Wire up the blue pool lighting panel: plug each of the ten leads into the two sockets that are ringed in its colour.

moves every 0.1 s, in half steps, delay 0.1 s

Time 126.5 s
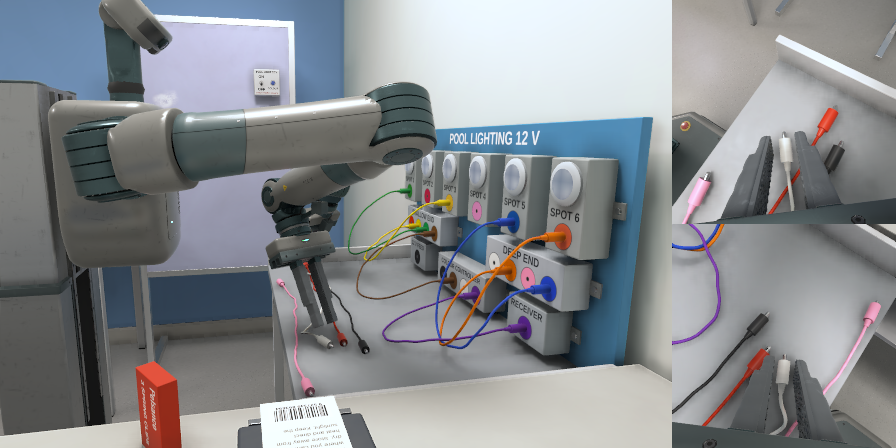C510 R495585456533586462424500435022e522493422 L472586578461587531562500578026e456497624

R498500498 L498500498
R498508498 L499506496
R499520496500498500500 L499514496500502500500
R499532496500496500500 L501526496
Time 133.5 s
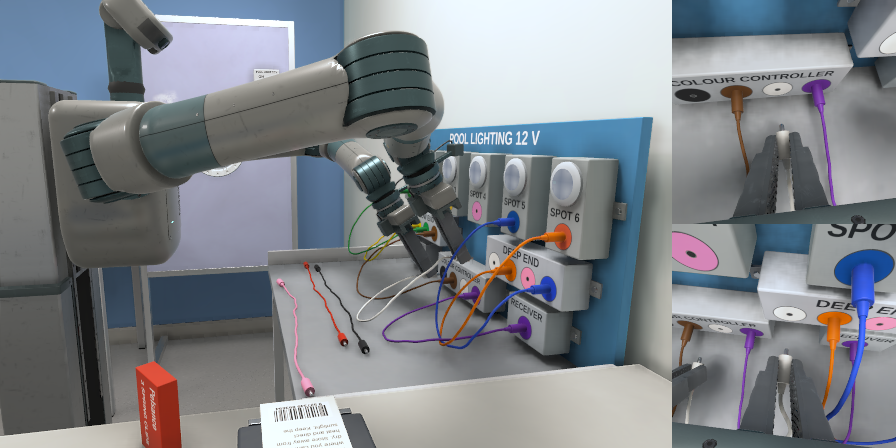C510 R565560477547587517520509402013e513485385 L557580508552586495519483403014e487500585

R505510503
hold
L500502500
hold
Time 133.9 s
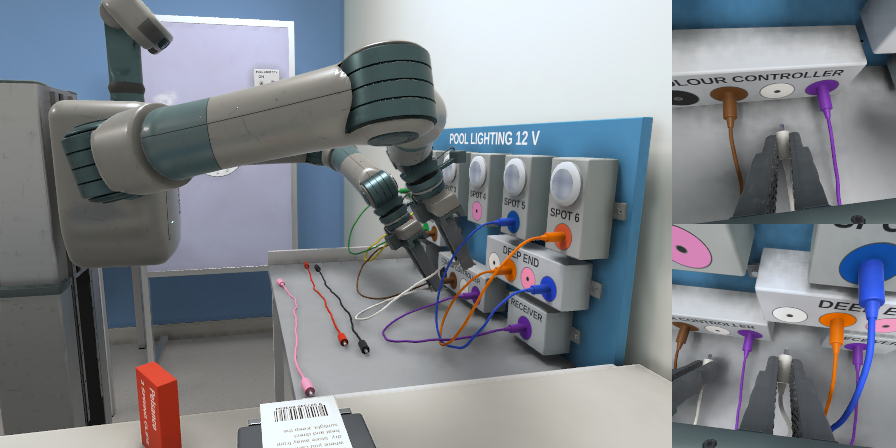C510 R566562478548586517520509402013e513486385 L560585508552585495520483404014e487503584

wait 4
L498496502
R497496503 L496496501
hold
hold
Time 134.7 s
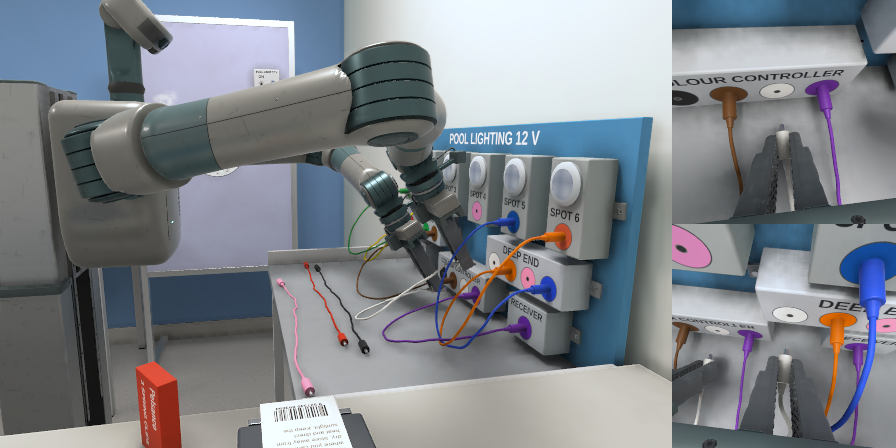C510 R566562478548586517520509402013e514486385 L560585508552585495520482404014e487503584

hold
hold
R510498502 L511498505
R523498505e505500513 L525498507
R539500509e509500524 L541498509
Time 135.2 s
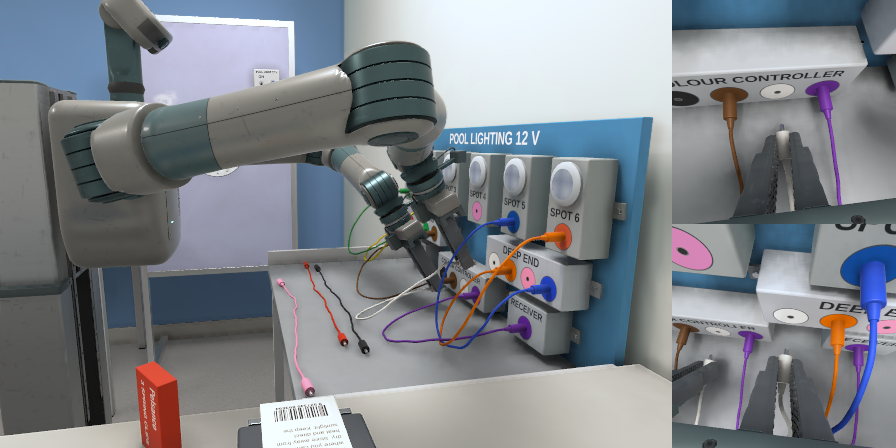C510 R567562478548586517520509402013e514486386 L560585509552585495520483404014e487503584

R549500511 L549498511
R547498510 L549498511500500498500
R541498509500500498500 L541498511501500496500
R533498507501500496500 L533498507501500494500
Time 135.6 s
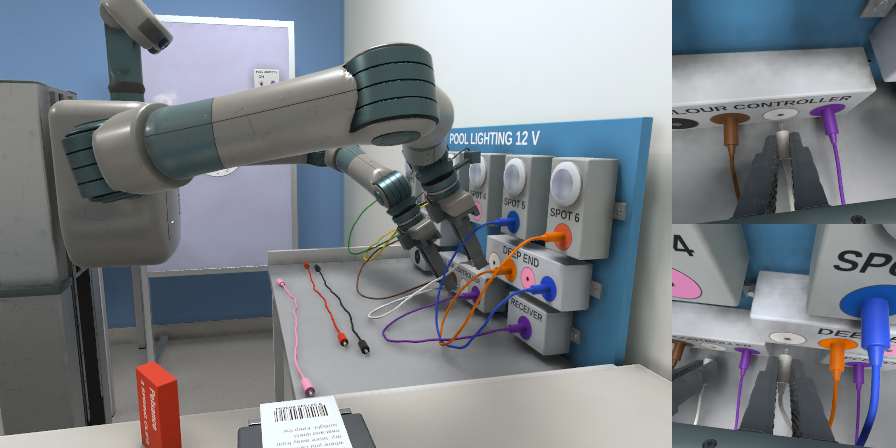C510 R575562480547586517520509402013e515486390 L569585510552585495520483403014e488503582

R531498507502500492500 L531498507502498492500
R533498509503502488500 L533500507503498488500
R541500509503502484500 L541498509501496484500
R537500508503502488500 L537496508501498488500
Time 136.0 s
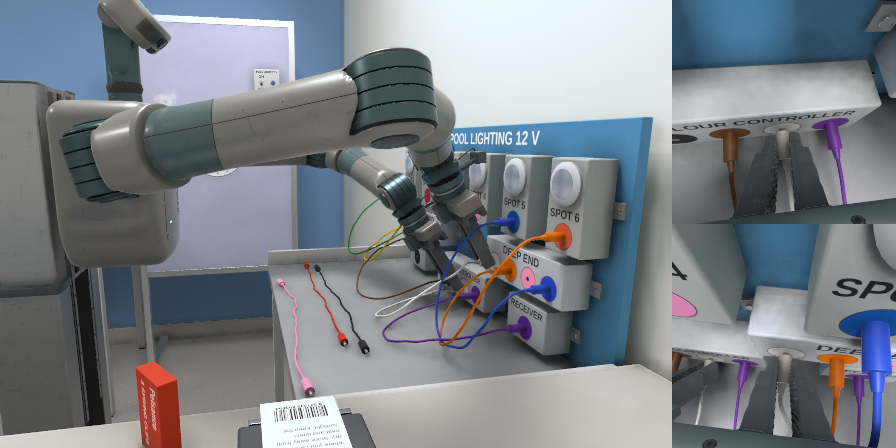C510 R579562481551584518520509402013e516488391 L573585511555583497520483403014e489505580

R533500507501500494500 L531496507499500494500
R531498507500500498500 L531494507498500498500
R531498507500500502500 L529494506498500500500
L529494506498500498500
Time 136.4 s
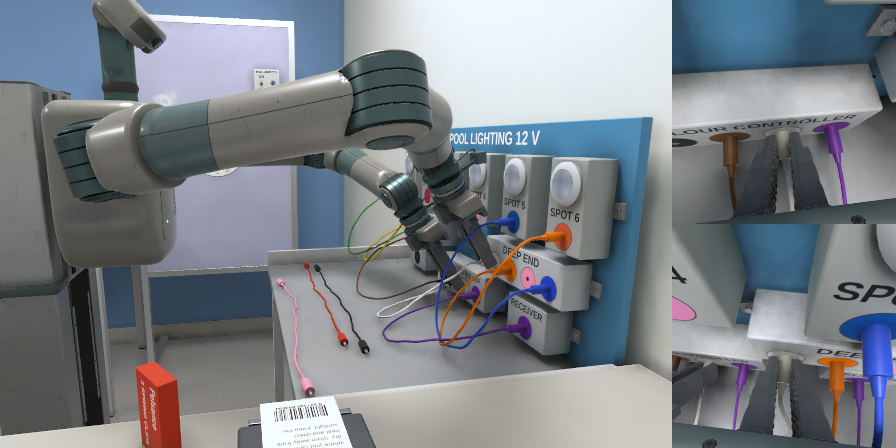C510 R579562481550585517520508402013e516488392 L573585511553585496520483403014e489505579

R531498507502500498500
hold
hold
hold
